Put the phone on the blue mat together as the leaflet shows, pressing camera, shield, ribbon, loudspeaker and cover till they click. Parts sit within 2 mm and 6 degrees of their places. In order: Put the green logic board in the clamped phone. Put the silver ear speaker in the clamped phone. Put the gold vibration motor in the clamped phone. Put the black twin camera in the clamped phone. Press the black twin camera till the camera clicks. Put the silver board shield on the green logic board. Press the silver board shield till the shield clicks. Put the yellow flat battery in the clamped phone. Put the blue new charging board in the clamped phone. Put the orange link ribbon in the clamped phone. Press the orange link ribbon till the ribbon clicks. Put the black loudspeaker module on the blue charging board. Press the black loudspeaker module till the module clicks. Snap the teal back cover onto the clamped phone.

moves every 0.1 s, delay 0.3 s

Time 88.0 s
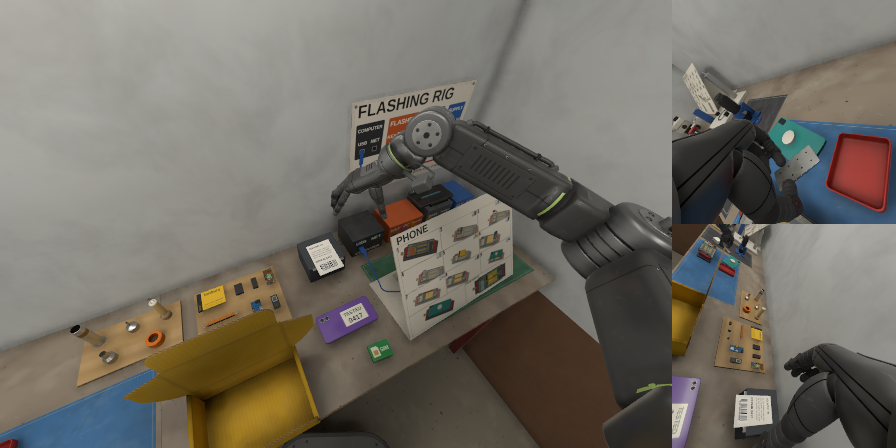C546 R511590345500600500401500515081t513490603i518589604m503590605r489590602l476588586e592564301 L328648228500600500599500489009t514477591i515447592m505462554r492465548l482465544e392560180

L483533453499476500500
L491537475499487501500e498536513
L497528492e501530509
L499514499
L500503501
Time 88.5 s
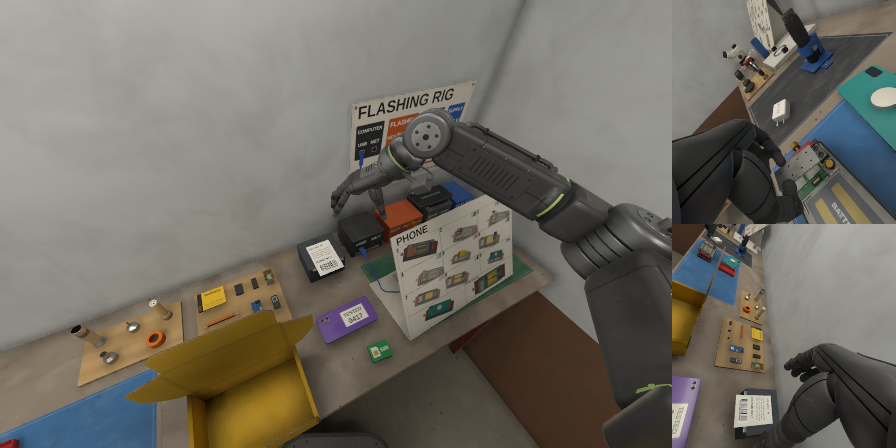C546 R511590345500600500401500515081t513490603i518589604m503590605r489590602l476588586e592564301 L317659199501600501591499541009t514477591i515447592m505462554r492465548l482465544e392570183

hold
hold
hold
L500500499501500500500
L500501499503500500500
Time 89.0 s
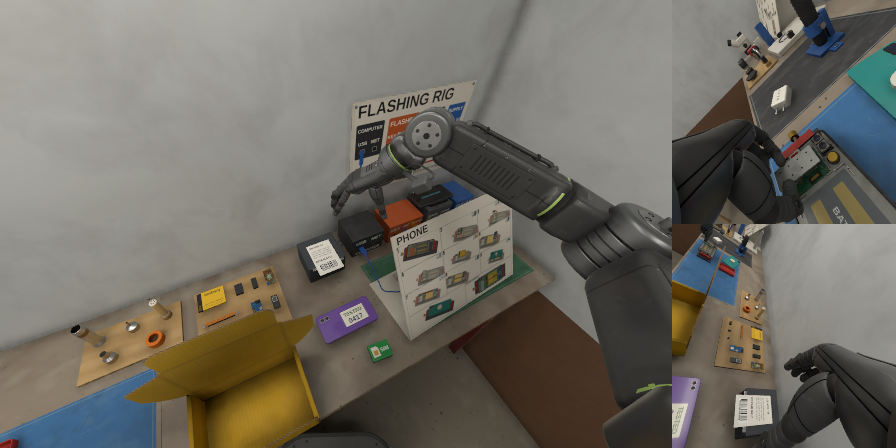C546 R511590345500600500401500515081t513490603i518589604m503590605r489590602l476588586e592564301 L316664198500600500590500543009t514477591i515447592m505462554r492465548l482465544e392575184

L500502499505500500500
L500503499507500501500
L500503499506500501500
hold
L501501499
L501501499
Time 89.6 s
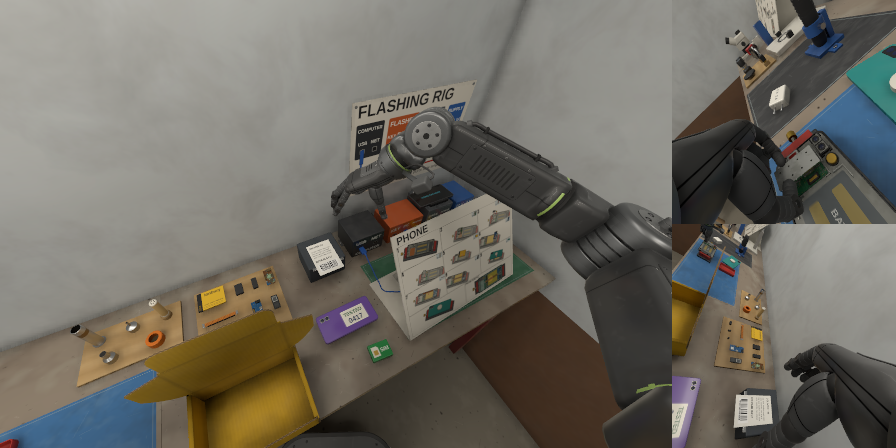C546 R511590345500600500401500515081t513490603i518589604m503590605r489590602l476588586e592564301 L316665199500600504590498543009t514477591i515447592m505462554r492465548l482465544e393575184

L501501499
L501501499
L501501499
L501502499
hold
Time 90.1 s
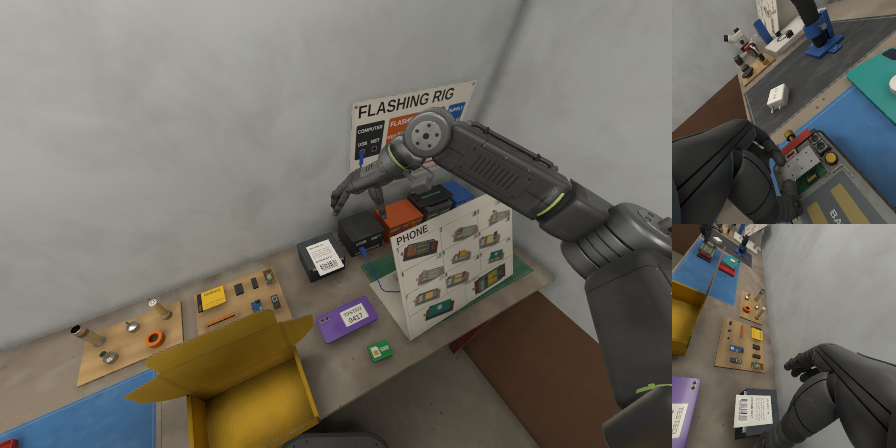C546 R511590345500600500401500515081t513490603i518589604m503590605r489590602l476588586e592564301 L316666198499600507590498543009t514477591i515447592m505462554r492465548l482465544e393576184

hold
L501499499
hold
hold
hold
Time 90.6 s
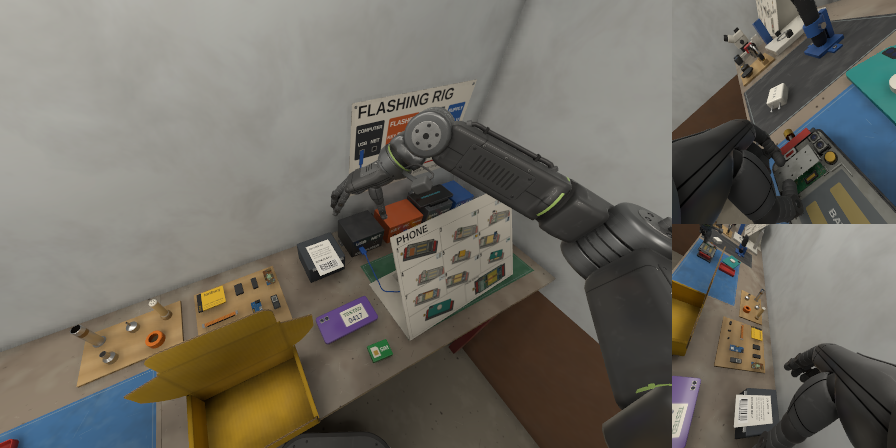C546 R511590345500600500401500515081t513490603i518589604m503590605r489590602l476588586e592564301 L316667198499600507590498543009t514477591i515447591m505462554r492465548l482465544e393577184

hold
hold
Li500503499r499499500
Lt500499500i500501500r500499500
Lt500501500i500499500r500501500
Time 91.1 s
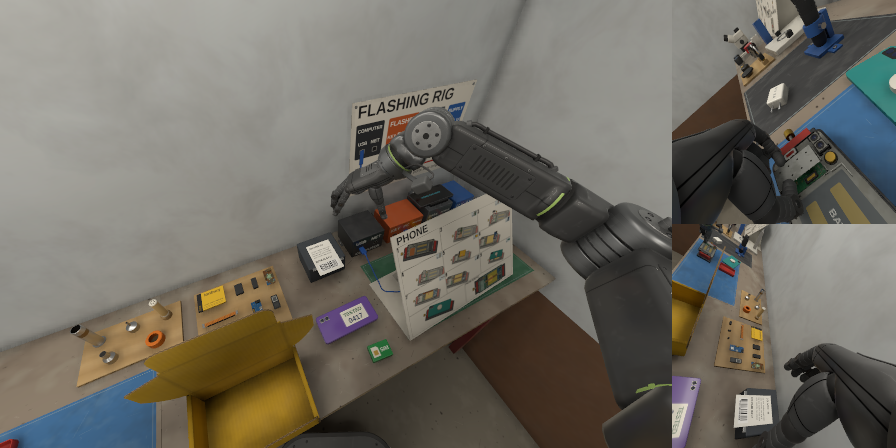C546 R511590345500600500401500515081t513490603i518589604m503590605r489590602l476588586e592564301 L316667198499600507590498543009t514477591i515447591m505462554r492465548l482465544e394577184

Lt500502500r500501500
Lt500503500i500498500
Lt500503500i500497500
hold
Lt500499500i500497500m500501503r500500502l500501502
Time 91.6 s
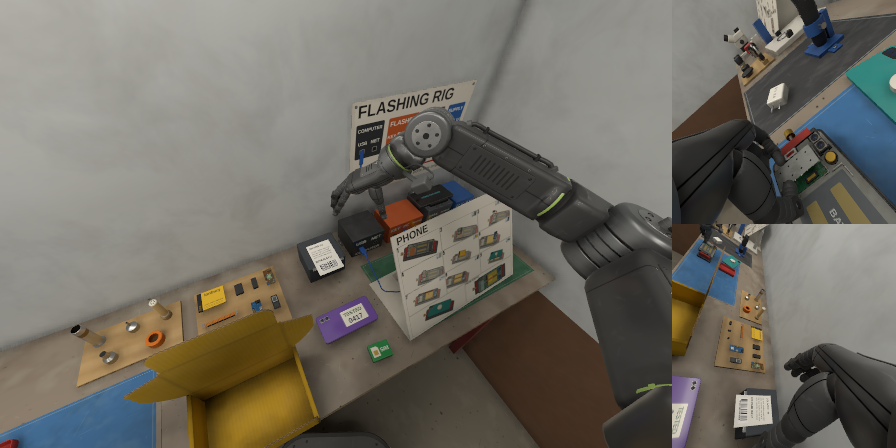C546 R511590345500600500401500515081t513490603i518589604m503590605r489590602l476588586e592564301 L316667198499600507590498543012t514478591i515446591m505462554r492466548l482465543e394577184

Lt500499500m500501506r500501503l500502503
Li499499500m500501506r500501503l500501505
Lm500500505r500502503l500501503
L501498500r500500502l500500503
L501496500r500500502
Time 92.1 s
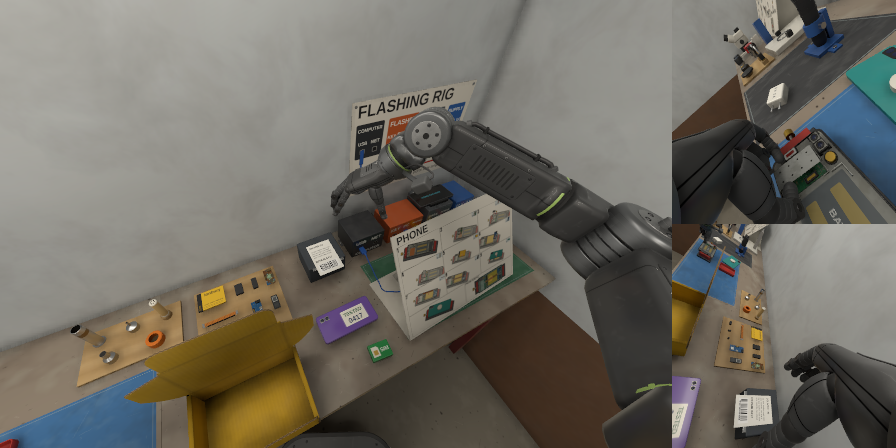C546 R511590345500600500401500515081t513490603i518589604m503590605r489590602l476588586e592564301 L316667198499600507590498543014t514479591i515442592m505464558r492466551l482467546e394577184

L501494499m500500501
L501493499r500500501
Lr500500501
hold
Lr500499501
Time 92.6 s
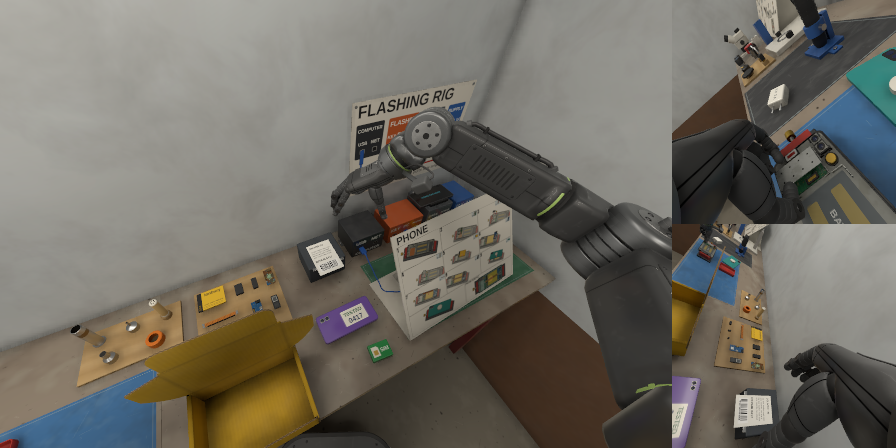C546 R511590345500600500401500515081t513490603i518589604m503590605r489590602l476588586e592564301 L316666198499600507590498543014t514479591i514442592m505464562r492467554l482467549e394576184

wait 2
L500499500t501495500i501505500
L499498502498500500500
L499499505496500499500i501505500
L499499506494500499500t500498500i500505500
L499499506494500499500i500505500
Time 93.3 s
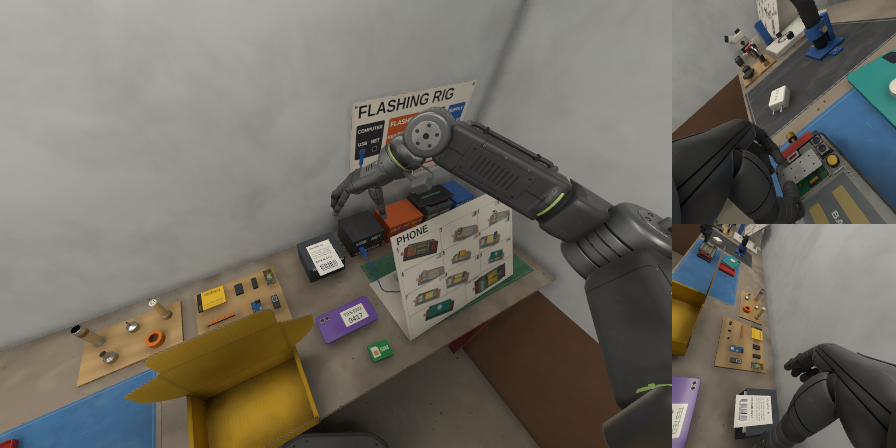C546 R511590345500600500401500515081t513490603i518589604m503590605r489590602l476588586e592564301 L316665199499600507590498543010t514477591i515445592m505464562r492466555l482467550e394575183

Lt500498500i501505500
L500499501t500497500i501505500
L501501499i501505500
L501503499t500496500i500505500
L501504499t500496499
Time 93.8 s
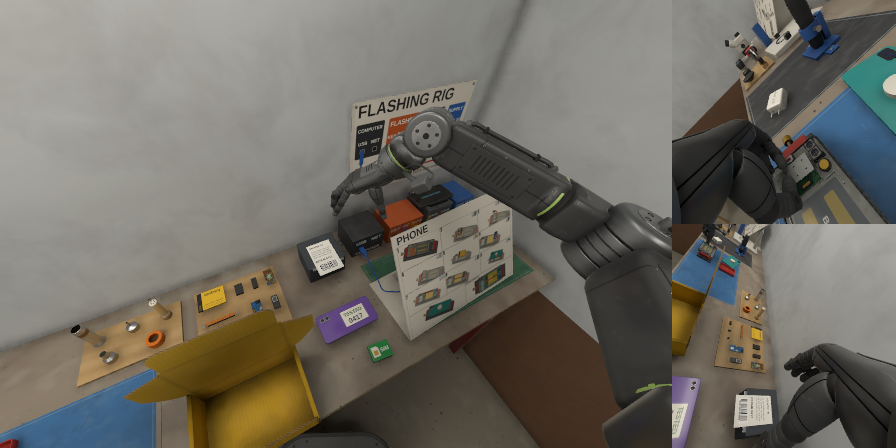C546 R511590345500600500401500515081t513490603i518589604m503590605r489590602l476588586e592564301 L315665201500600500590500543002t515473591i516453592m505464562r492466555l482467550e391575186

L501503500t500495499
L501503500t500496500
L501504500t500496500
L501505500t500498500
L501506499t501492495i502509495m500500499r500500499
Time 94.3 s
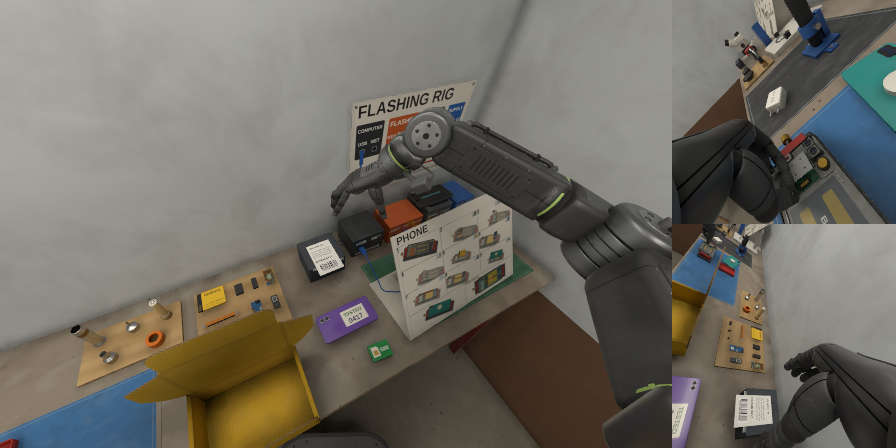C546 R511590345500600500401500515081t513490603i518589604m503590605r489590602l476588586e592564301 L315666200500600500590500543000t515468591i516457592m505464562r492466555l482467550e391576186

L500508499t503483488i504517487m500500497r500500497l501500498
L500508499t505477482i506521481
L501509500m500500497
L499501499t504478483m500500497r500500498l500500498
L500501500r500500498
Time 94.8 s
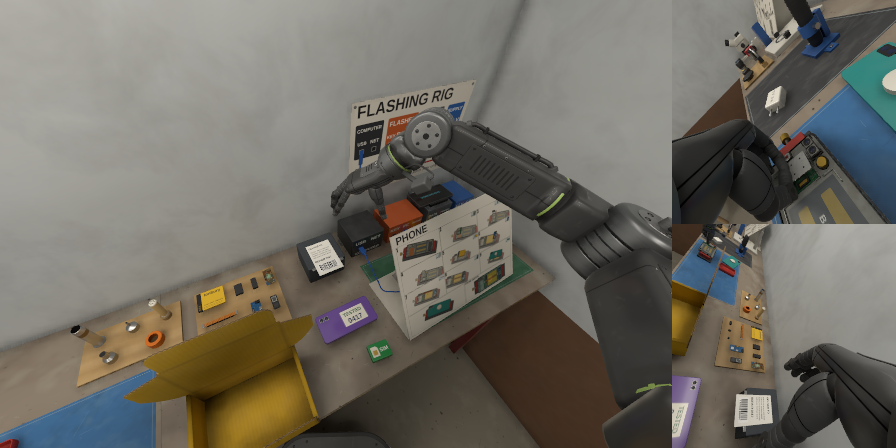C546 R511590345500600500401500515081t513490603i518589604m503590605r489590602l476588586e592564301 L314667200500600500590500543000t515466589i516458590m505464560r492466553l482467548e390577187

Lm500500497r500500498l500500498
Lt504478482i505521481r500500498l500499498
Lm500500498r500500498
Lt505477482m500500498r500500498l500499498
Lr500499498
